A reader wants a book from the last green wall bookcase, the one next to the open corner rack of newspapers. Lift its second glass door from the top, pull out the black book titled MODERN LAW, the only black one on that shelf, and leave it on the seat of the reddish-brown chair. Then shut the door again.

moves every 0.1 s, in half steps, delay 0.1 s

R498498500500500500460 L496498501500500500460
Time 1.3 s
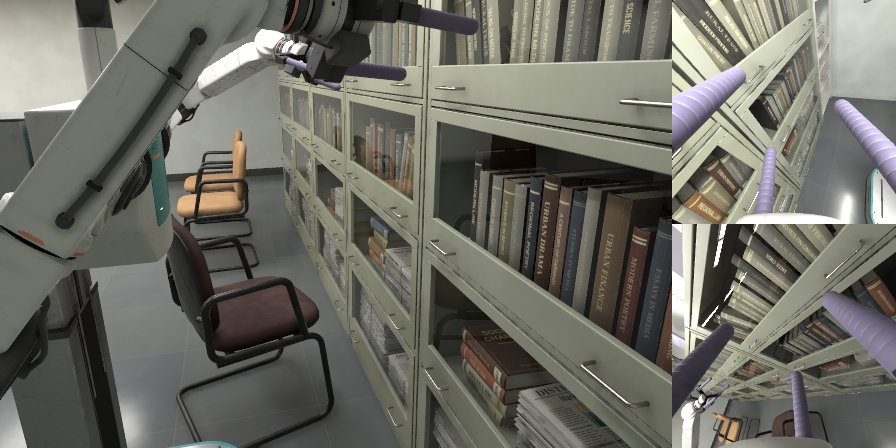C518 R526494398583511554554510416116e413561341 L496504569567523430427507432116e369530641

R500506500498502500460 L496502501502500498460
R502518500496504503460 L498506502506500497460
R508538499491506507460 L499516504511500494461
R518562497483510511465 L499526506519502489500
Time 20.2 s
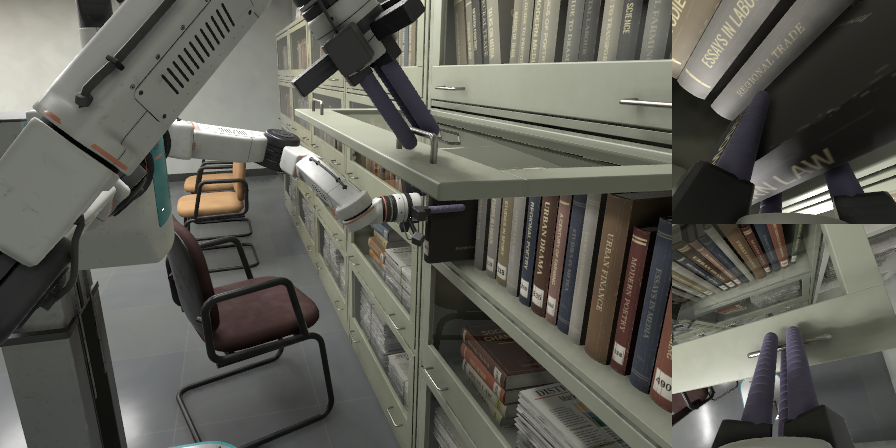C518 R522524379557581514558472424014e423542341 L570585533598501521489586549052e455560599

L396490479e486504518
L394492481e490502514
L392490481e493500509
L394496491493496495500e493508507
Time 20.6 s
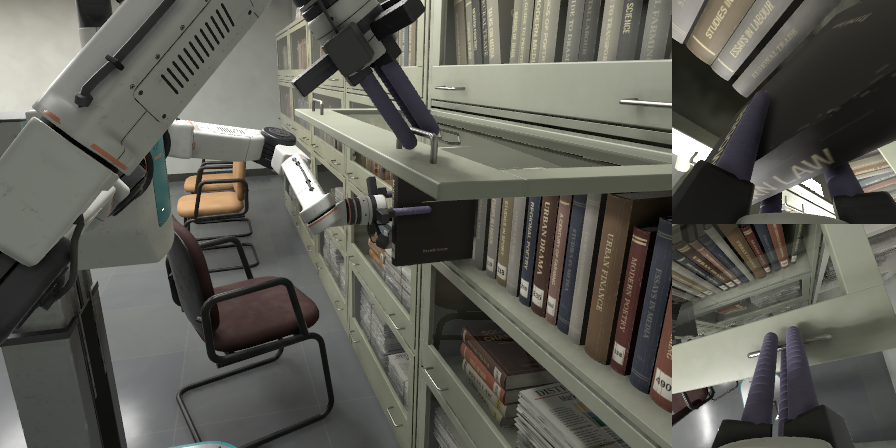C518 R522524379557581514558472424014e423542341 L548585529598500521489587549052e451559604

L400504510487492494500e488516512
L410520537479490495500
L420532562475486496500
L428540577473482496500
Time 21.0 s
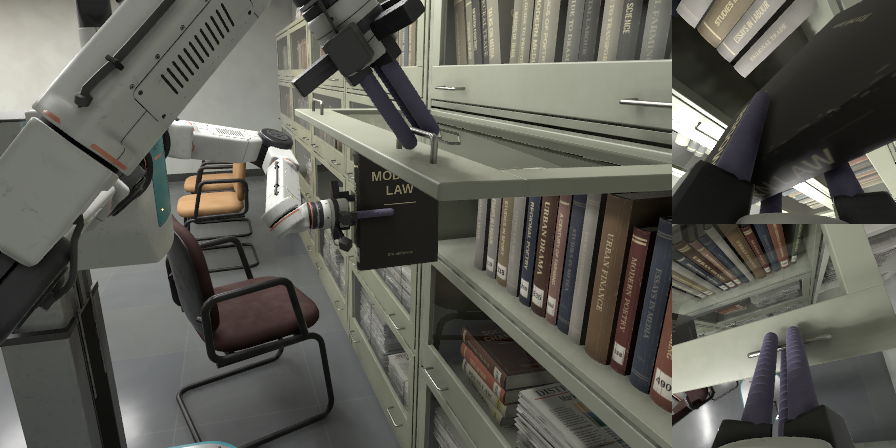C518 R522524379557581514558472424014e423541341 L524588532596502528487592537052e446563610

L435542584473480496500e451528541
L438544588475482496500e442528545
L441544591475482494500
L441544591475480494500
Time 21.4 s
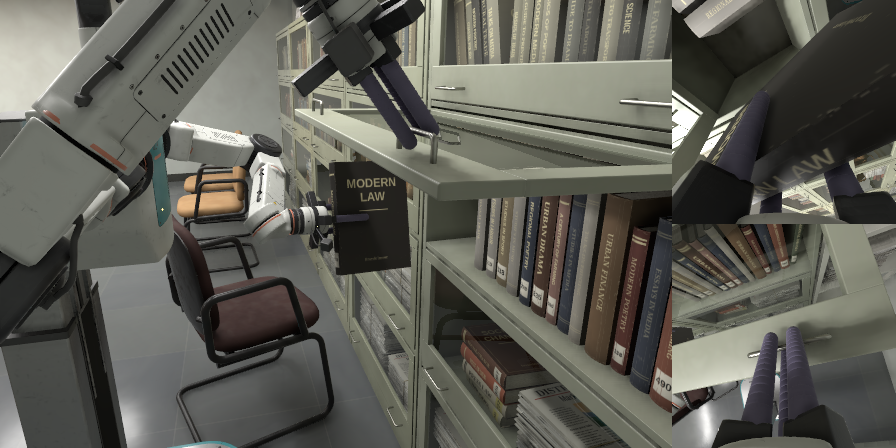C518 R522524379557581514558472424014e423542341 L512598548592508539484597518052e437567617

L443544591477480495500
L443544591477480495500e435504540
L443544593479480493500e431504538
L443544593479478493500e431500536
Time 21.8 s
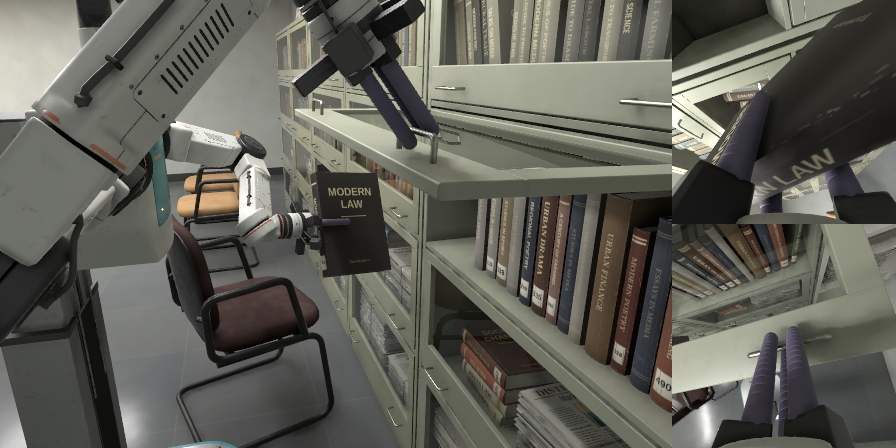C518 R522524379557581514558472424014e423542341 L500608568585515550485599496052e423568626

L445544593479478493500e432496532
L444540591480478491500e436490530
L443542593480478491500e433488526
L444540591480478491500e433486524
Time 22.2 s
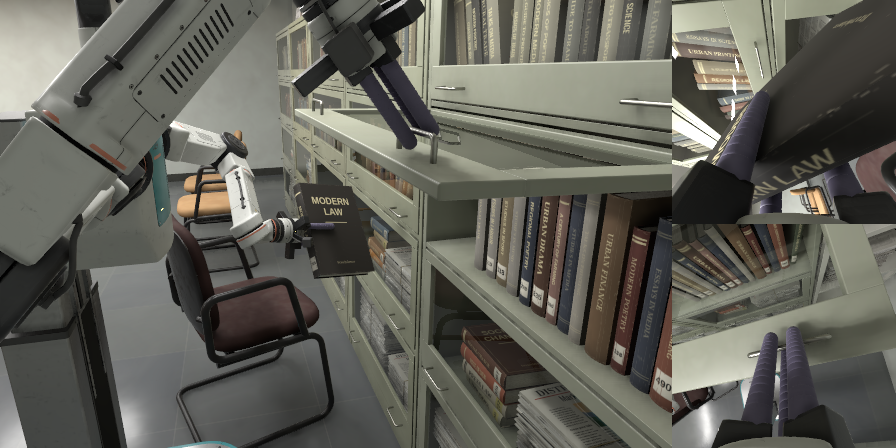C518 R522524379557581514558472424014e423542341 L487621590576523561492596474052e403566636

L445540593482478490500e436484519
L445540593484476490500e440486515
L443540591484476490500
L443538591482476490500
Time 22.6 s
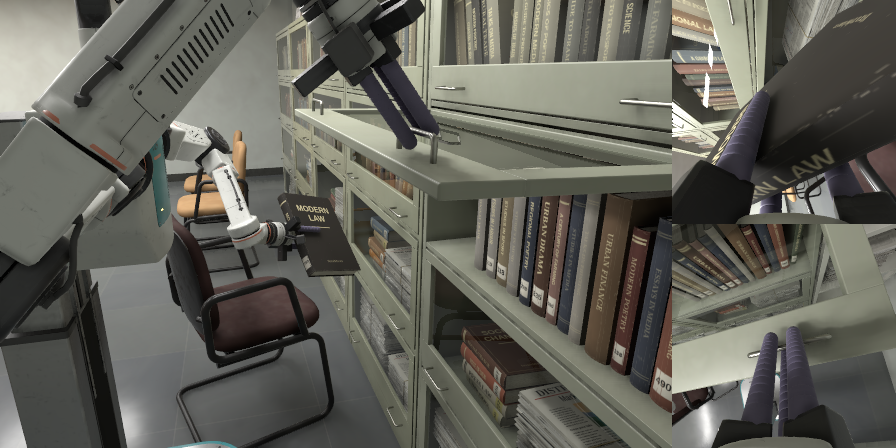C518 R522524379557581514558472424014e423542341 L477630608567530568500592460052e392563639

L443538593484476490500
L443538593486474490500
L442538589486474488500
L444538589486476488500
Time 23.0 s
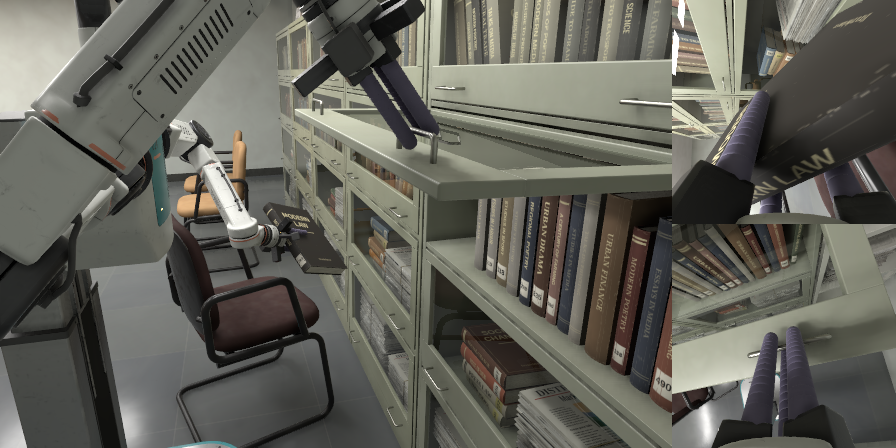C518 R522524379557581514558472424014e423542341 L464641628556538574514584447052e379557641

L442538589486476490500
L442536589486474490500
L442536589488472488500
L442536587488472488500
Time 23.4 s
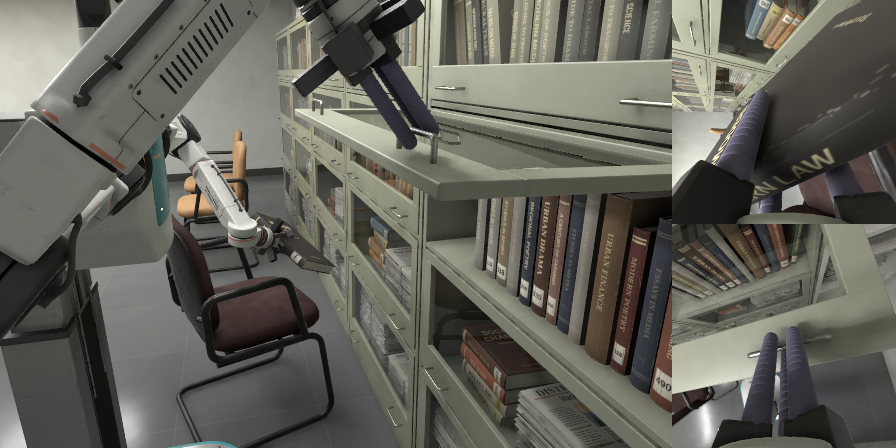C518 R522524379557581514558472424014e423542341 L453651648544546577530574439052e370553641

L440538588488474490500
L440536588490474489500
L440536588492472487500
L442538585490472487500
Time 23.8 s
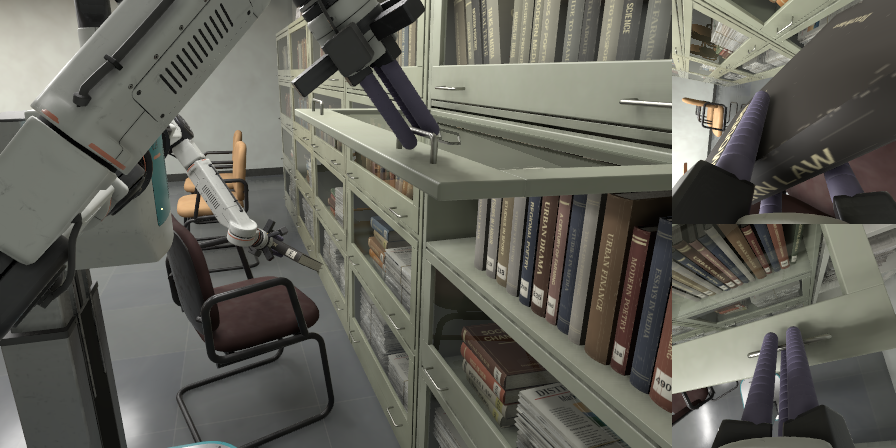C518 R522524379557581514558472424014e423542341 L440662667531553579548563439052e365550641

L441540583490472489500
L441540583492470489500
L441542581492470487500
L442544577492472487500
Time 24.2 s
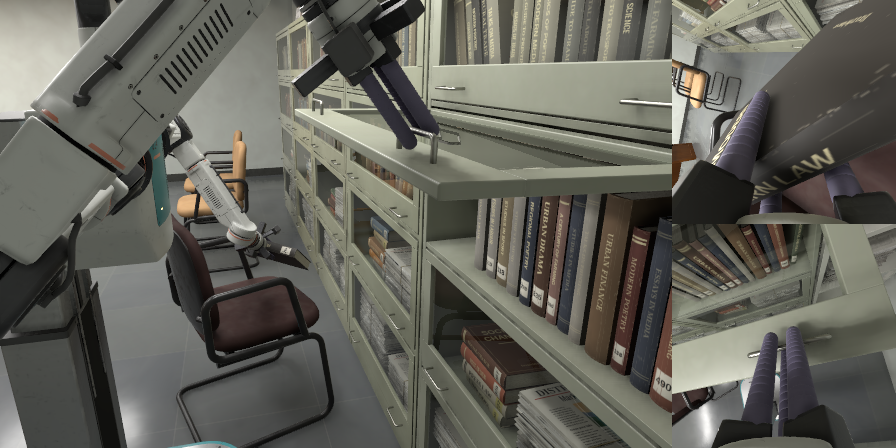C518 R522524379557581514558472424014e423542341 L428672686519560578566551445052e365551641

L444544571492472489500e524526501
L453538555495476491500e524530501
L467526535499484492500e524526501
L483510519501492496500e514518500
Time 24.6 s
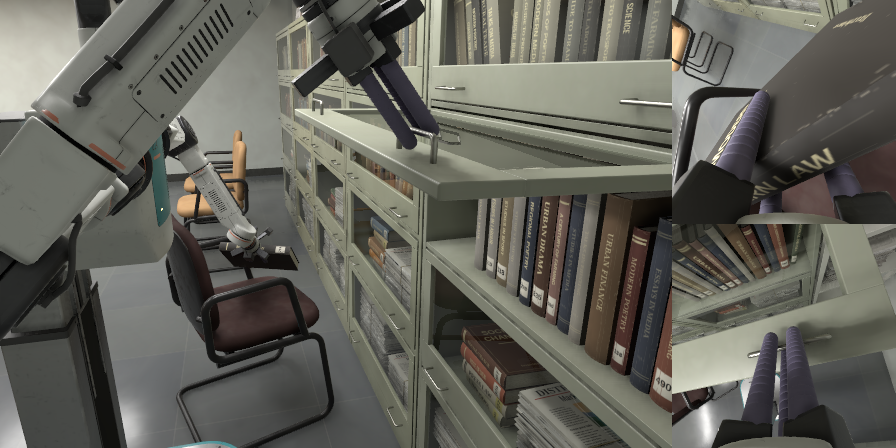C518 R522524379557581514558472424014e423542341 L417684702508566575581540456052e369554641

L493498505e508512501
Le504508499
hold
L496492499504500501500
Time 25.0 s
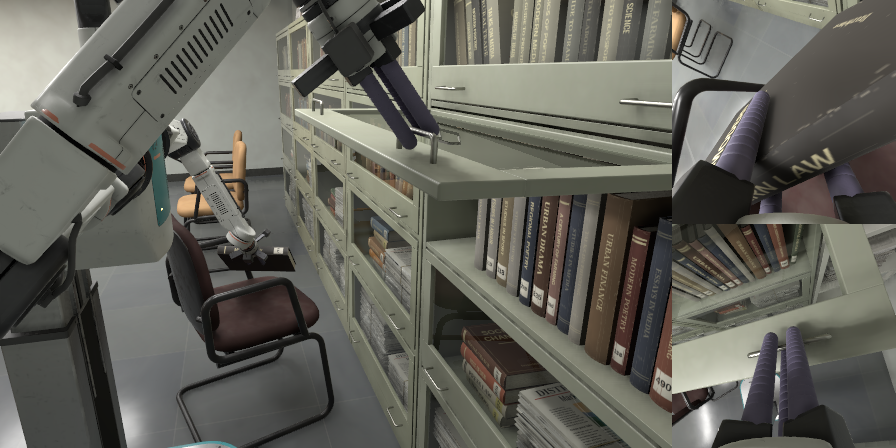C518 R522524379557581514558472424014e423542341 L415687704506567574583538459052e371556641

L496492501506500501500
hold
hold
L496502501504498499500
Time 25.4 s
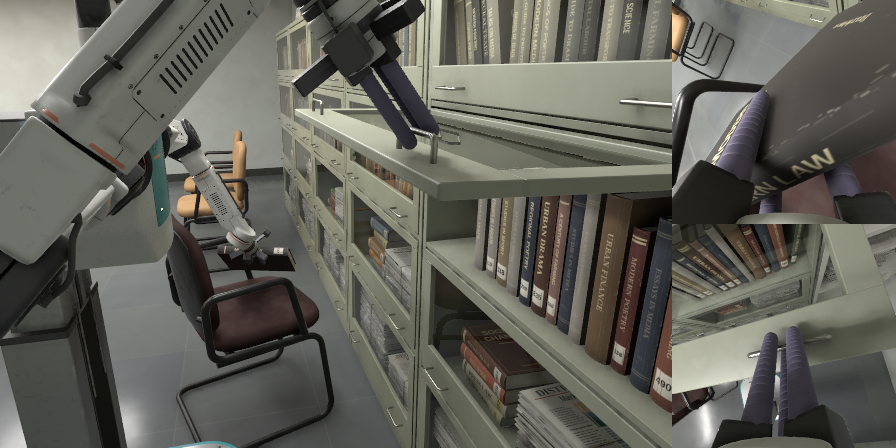C518 R522524379557581513558472424014e423542341 L415687704506566575583539459052e371556641

L494516503504496497500
L494534503502496498500
L494542503502496498500e523536493
L494540501e521534491
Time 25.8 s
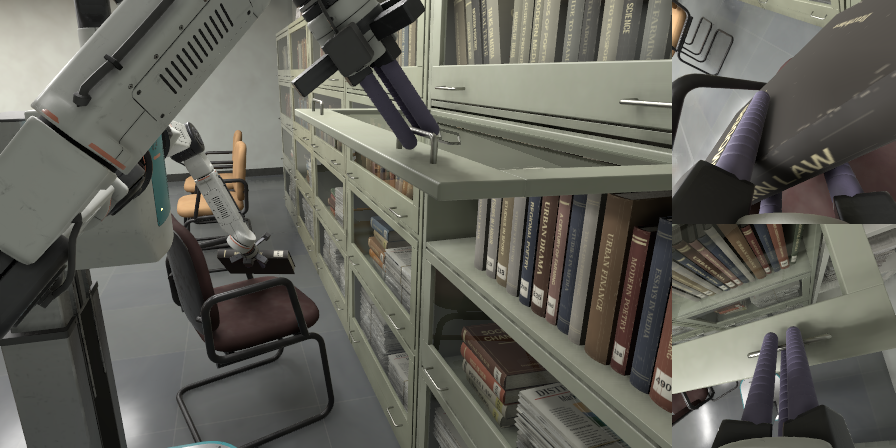C518 R522524379557581513558472424014e423542341 L414692705505567574584537461052e375560641

L494532499
L500516498
L498512500500500502540
L496504501500498500540
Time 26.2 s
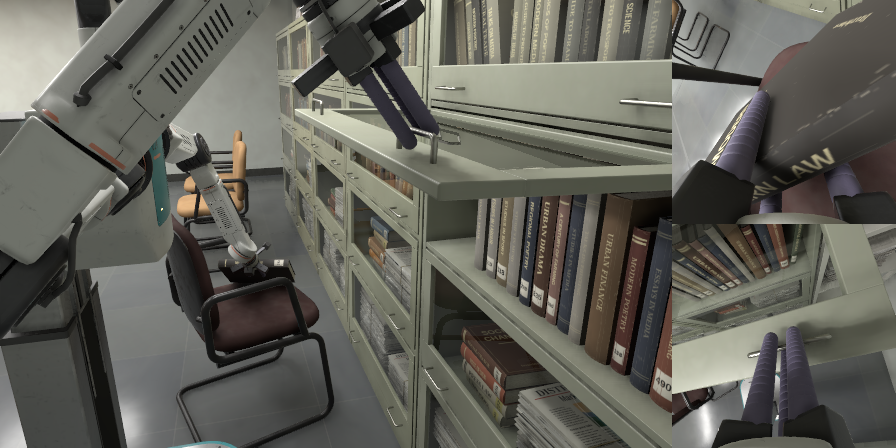C518 R522524379557581513558472424014e423542341 L414701705505567574585537461052e380567639

L497502494500500500540
L498510486500500500540
L497518478498500500540
R502478502 L496526470
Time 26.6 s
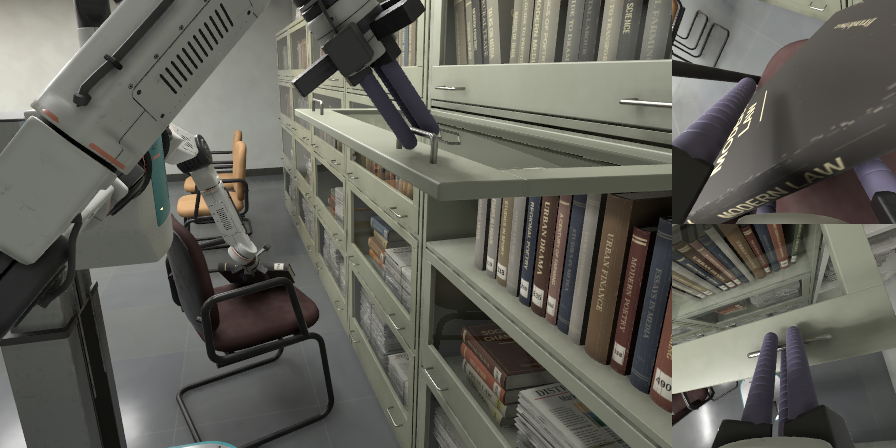C518 R522524379557581513558472424014e423542341 L414703704504567574585537462094e381568638

L497532464496500501500
L498534462
L497532462496500501500
L496528458492500501500
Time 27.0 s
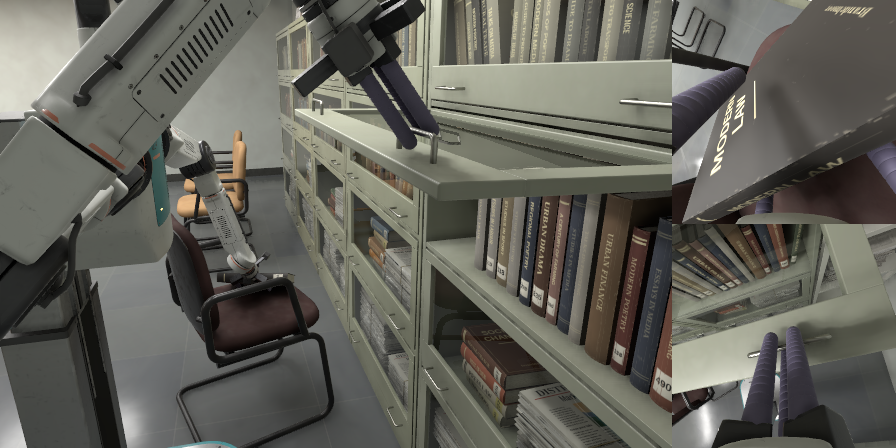C518 R522524379557581513558472424014e423542341 L413709697504568574585537462116e384573637

R502478500 L495524454490500501500
L494518446484500502500
L494506442478500501500
L494486446478500501500
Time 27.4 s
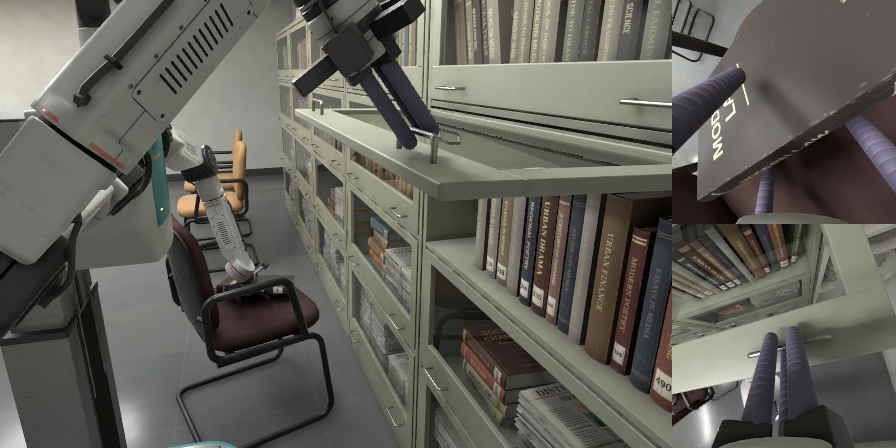C518 R522524379557581513558472424014e423542341 L413716687504572569584534459116e385575636

L497464450482500501500
L499434464488500500500
L497414476
R502478502 L498404484
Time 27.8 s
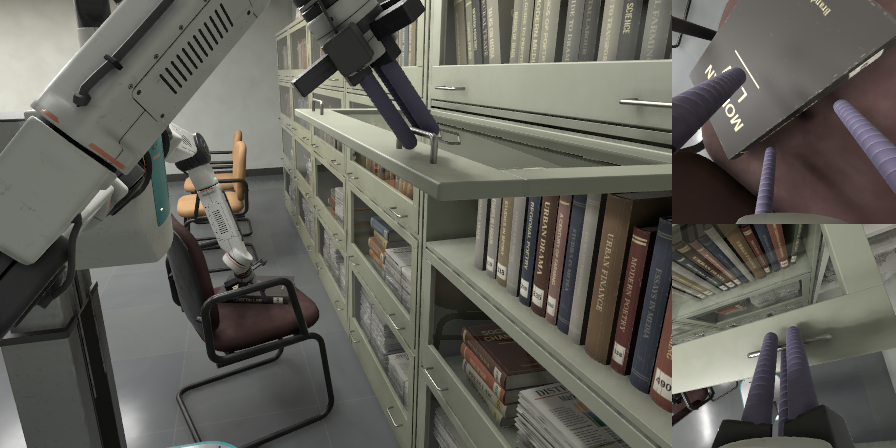C518 R522524379557581513558472424014e423542341 L412706676503581559584530455116e374560640

L498406488
L499428492
L497456496
L498480500
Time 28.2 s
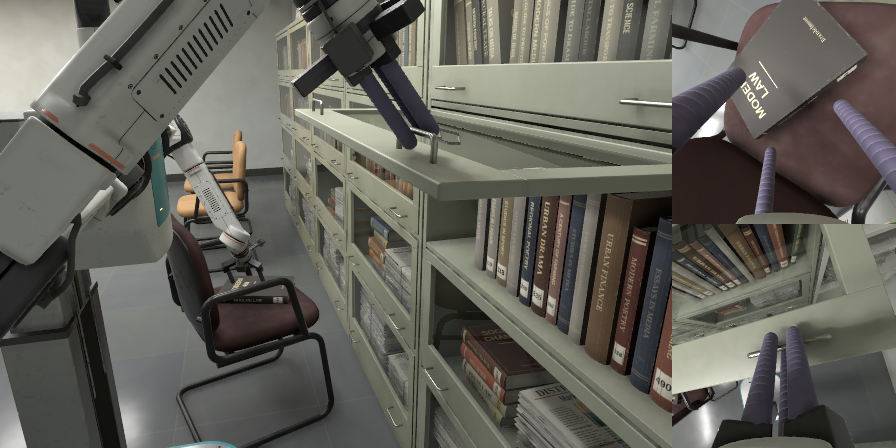C518 R522524379557581513558471424014e423541341 L412689673503581559584529455116e364551641

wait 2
L498500500
R502478500
R500486500
R500500500
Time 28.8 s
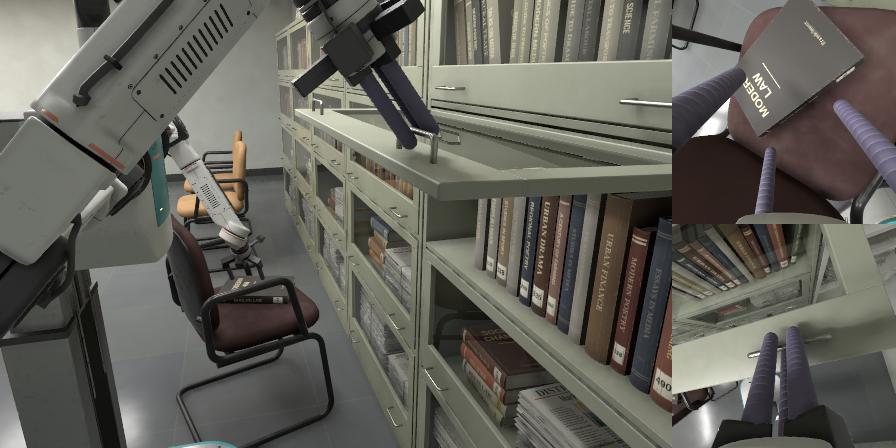C518 R522524379557581513558471424014e423541341 L412686673503581559584529455116e362549641

R498530500498500498500
R498572500
R500598500499500504500
R506606501
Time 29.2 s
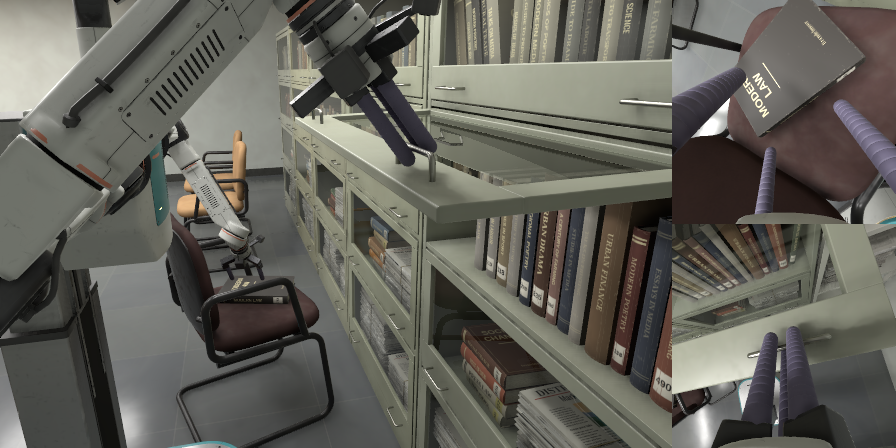C518 R521531379559580513557470424014e418546340 L412687673503581559584529455116e363549641

R514606502499500504500
R523604505499500504500
R531600506499500504500
R537598507499500504500
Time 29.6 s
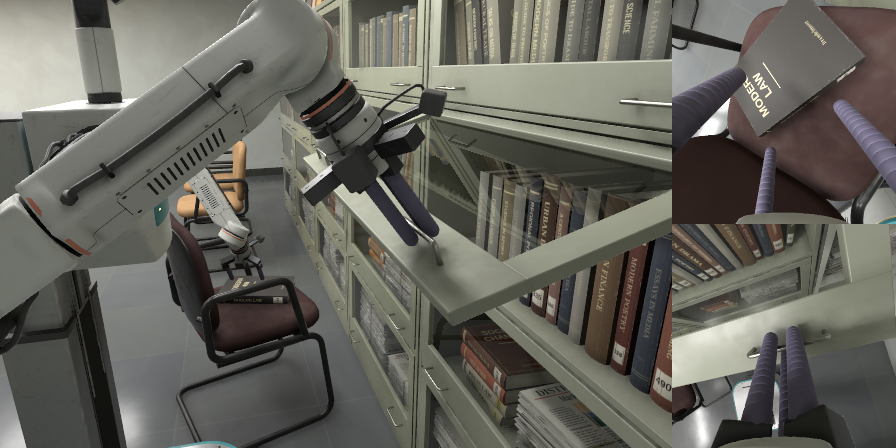C518 R523555380557581512558471424014e410553340 L412687673503581559584529455116e362549641

R546594510
R552592511
R560586511500500498500
R566580513501500496500
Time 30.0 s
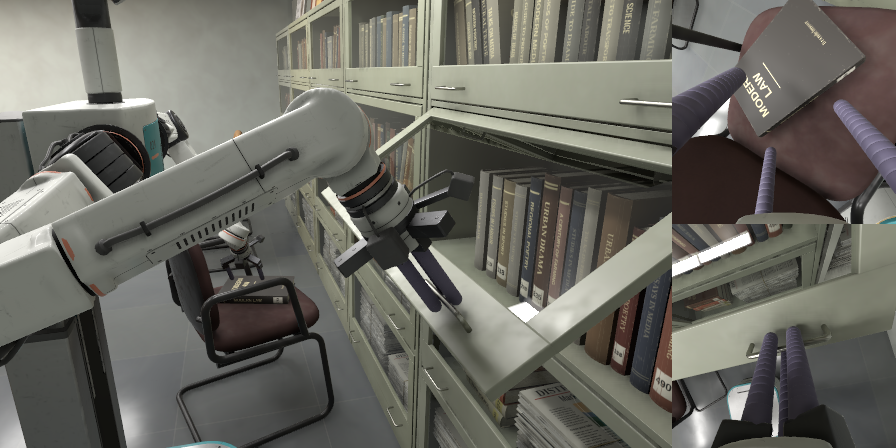C518 R532577382556582512559471424014e410554340 L412687673503581559584529455116e362549641

R573574514501500492500
R577566515501500490500
R583560518503500490500
R589554517503500490500
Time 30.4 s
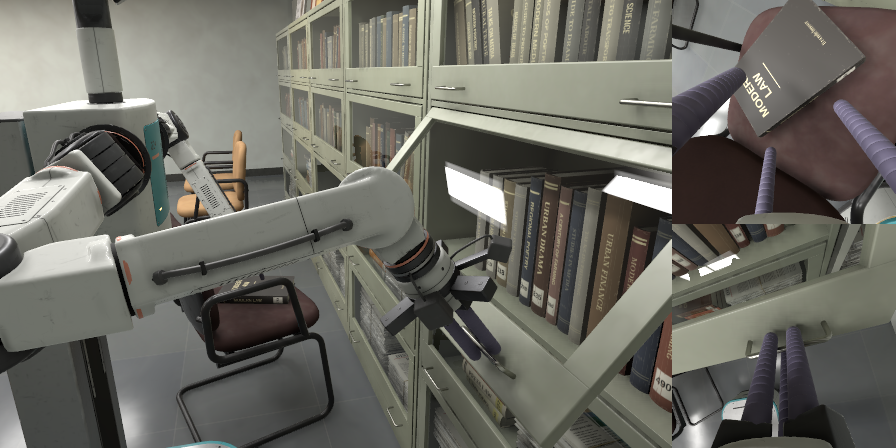C518 R549597385560579513557469424014e422549341 L412687673503581559584529455116e362549641

R594546519502502488500
R596538520502502486500
R600530520503500481500
R604522519505500477500e588474538
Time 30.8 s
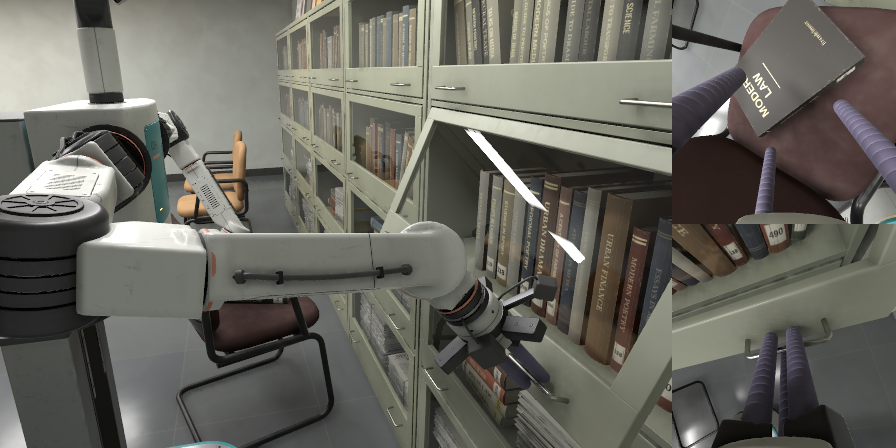C518 R569610390567573515554466423014e440539346 L412687673503581559584529455116e362549641

R600514520505502477500e583488541 L498498500
R589506517503502479500
R573498514504500483500
R556494510502500488500
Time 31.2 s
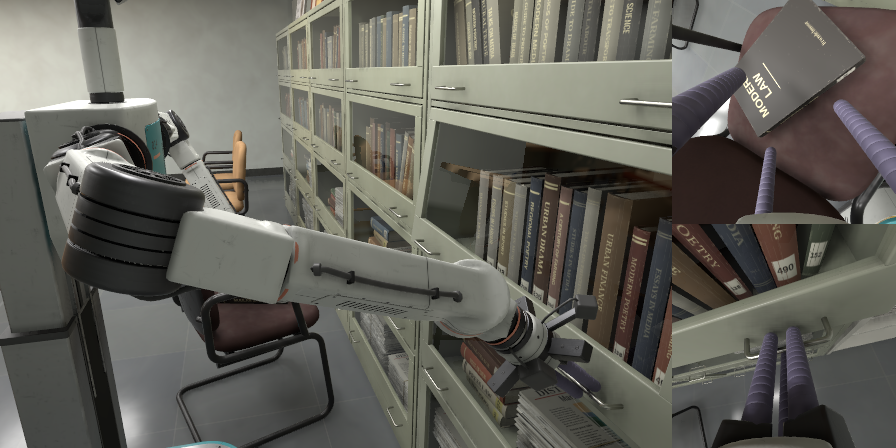C518 R589616394577562517549461422014e455538354 L412687673503581559584529455116e362549641

R541492506
R529490504501500496500
R518488501
hold
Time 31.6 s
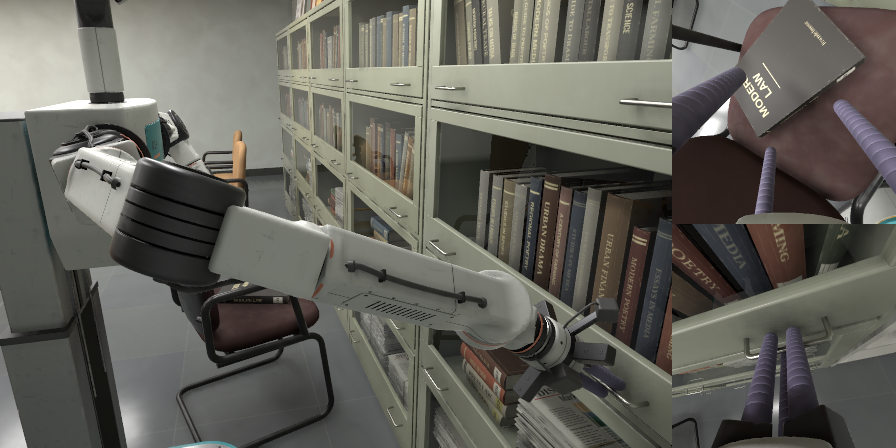C518 R595616396579559518548459422014e459539357 L412687673503581559584529455116e362549641

R512498498501502496522
R502496498
R497496496500502498526
R497496496
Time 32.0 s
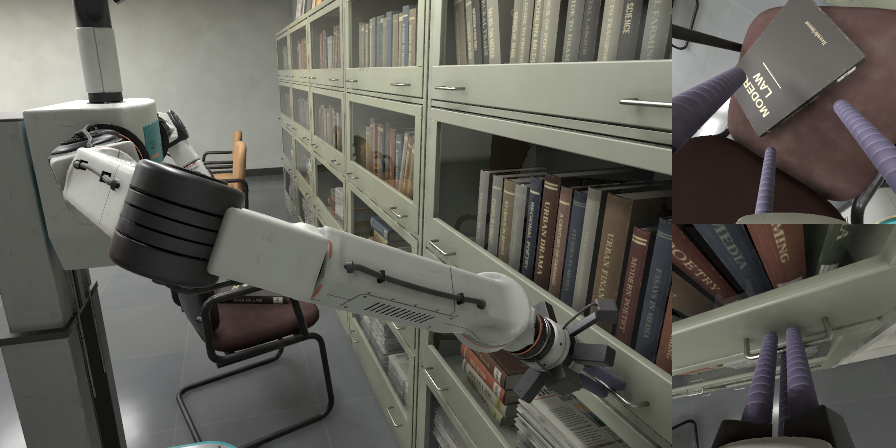C518 R595616396580558518547459422014e459539357 L412687673503581559584529455116e362549641

hold
hold
R501494496
R500496498500500500500
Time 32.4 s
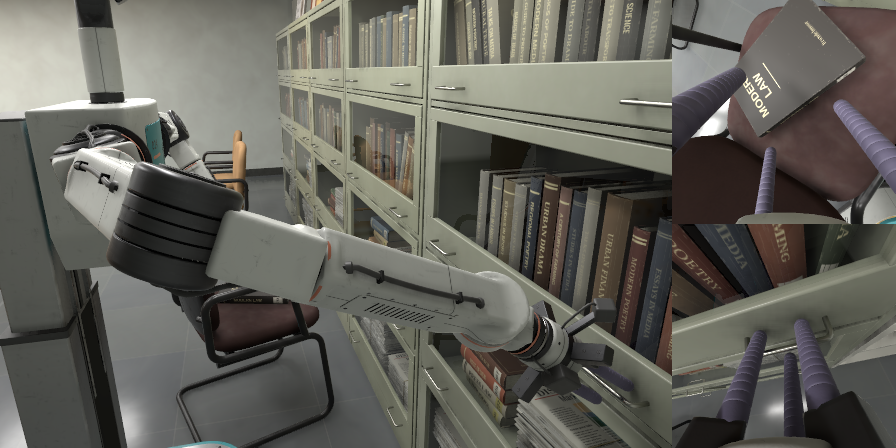C518 R595616396580557517547459422040e458540356 L412687673503581559584529455116e362549641

R495494497
R487488494
R471478492500500500535
R452466491
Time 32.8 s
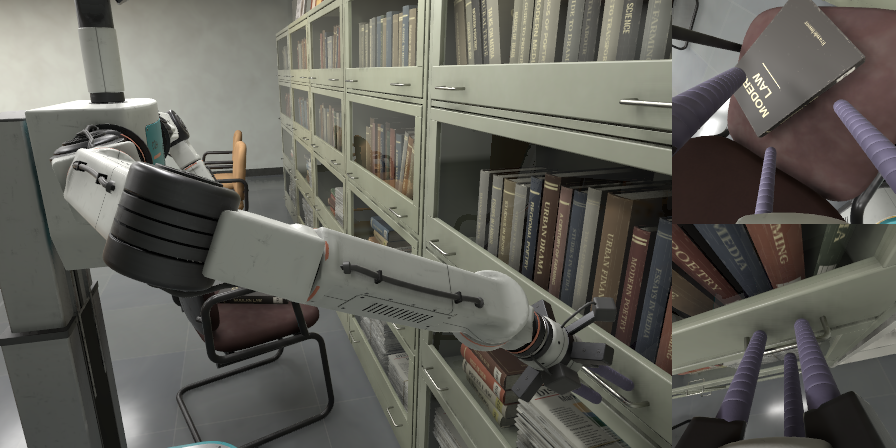C518 R594615395580558518547459422040e457539355 L412687673503581559584529455116e362549641

R439458487
R433452485
R433452485
R435454487
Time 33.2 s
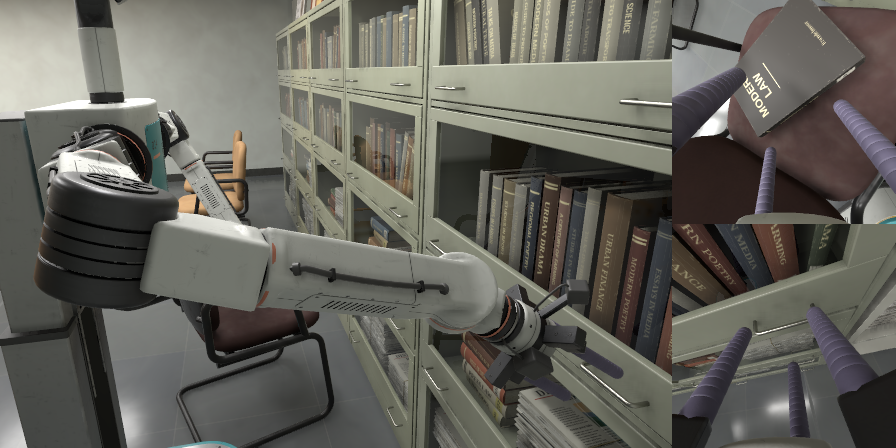C518 R580605392580557517547459422075e439541346 L412687673503581559584529455116e362549641

R448464489
R465476493
R481486497
hold
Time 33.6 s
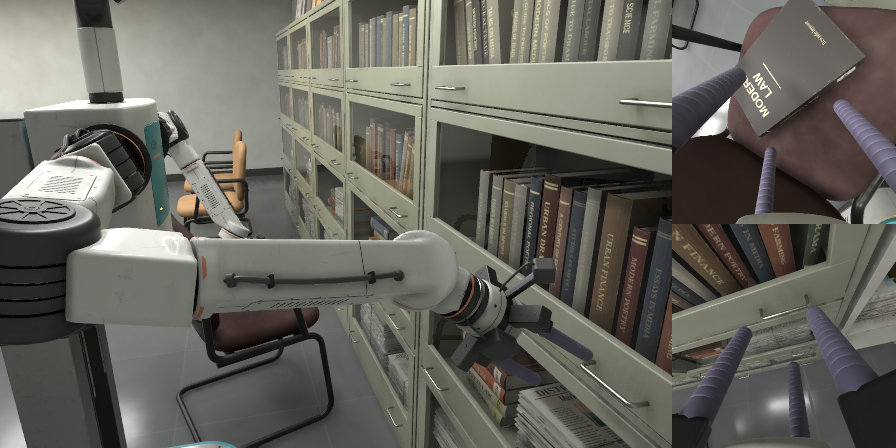C518 R571599390580557518547459422075e430544343 L412687673503581559584529455116e362549641

hold
hold
hold
hold
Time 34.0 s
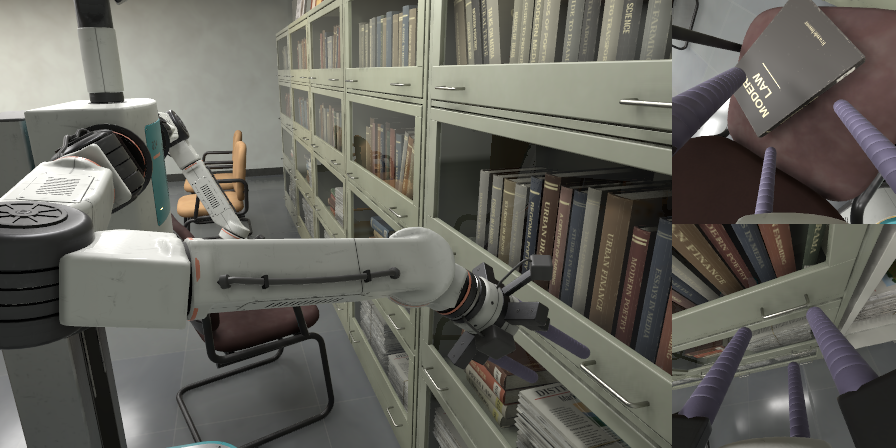C518 R570598390580558518547459422075e430544342 L412687673503581559584529455116e362549641

hold
R498498498
hold
hold
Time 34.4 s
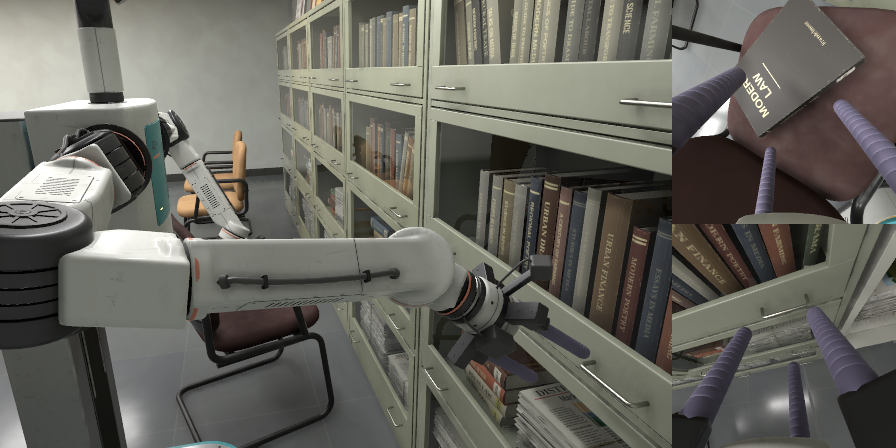C518 R570598390580558518547459422075e429544342 L412687673503581559584529455116e362549641

R498498498
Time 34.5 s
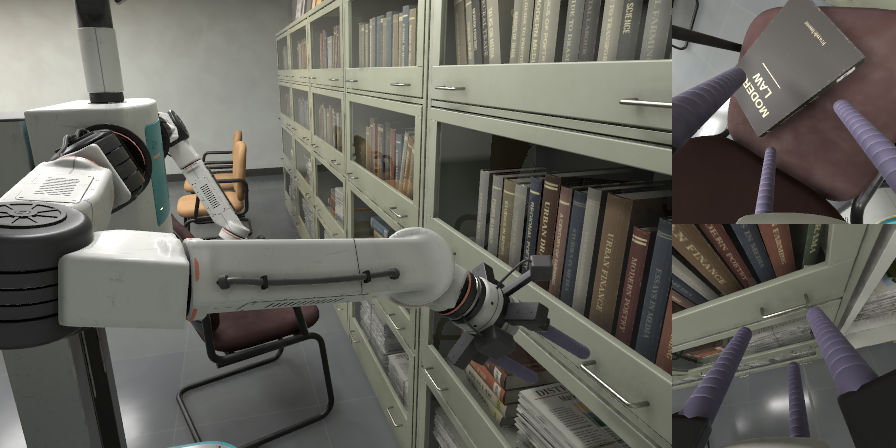C518 R570598390580558518547459422075e429544342 L412687673503581559584529455116e362549641

hold
hold
hold
hold
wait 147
done
